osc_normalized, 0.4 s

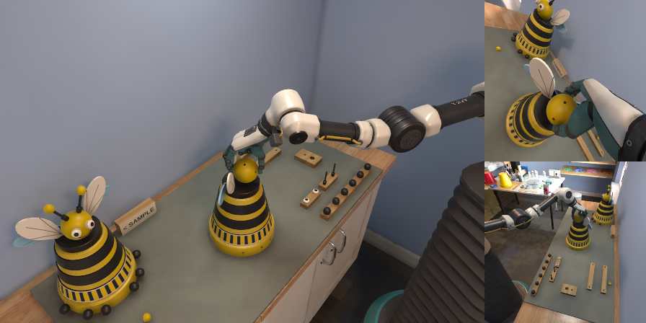R 723 -325 279, -2 -1 -100, 88 -48 -1, 63, tips 16 9 124, 24 87 126, 6 87 125, -10 43 56, -22 41 51. Base. Camera 975 398 928, -25 -73 -63, -95 32 -1

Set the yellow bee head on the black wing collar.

[0.002, 0.001, -0.059, 0.000, 0.000, 0.000, -0.01, 0.000, 0.000, 0.000, 0.000, 0.000, 0.000, 0.000, 0.000, 0.000, 0.000, 0.000, 0.000, 0.000, 0.000, 0.000, 0.000, 0.000, 0.000]
